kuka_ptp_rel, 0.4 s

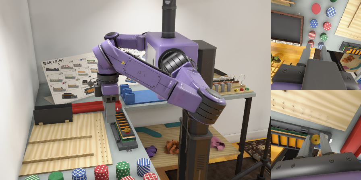R joints 89 49 74 132 -75 -94 -97, 343 -124 938, 1 0 -100, 50 -86 0, 27. L joints 146 101 58 124 -21 -151 97, 350 420 1133, 0 0 -100, 10 -99 0, 32. Torso joints 818. Base. Camera 378 1251 1540, -13 -93 -36, -99 14 -1

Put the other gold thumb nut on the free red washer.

R: PTP_REL {A1 -1.96, A2 0.51, A3 -0.73, A4 6.07, A5 -3.18, A6 -0.94, A7 -8.05}
R: GRIP(0.1)
L: PTP_REL {A1 -0.04, A2 -0.24, A3 0.16, A4 -0.15, A5 0.29, A6 -0.10, A7 0.15}
SET_torso({t1 -1.3})
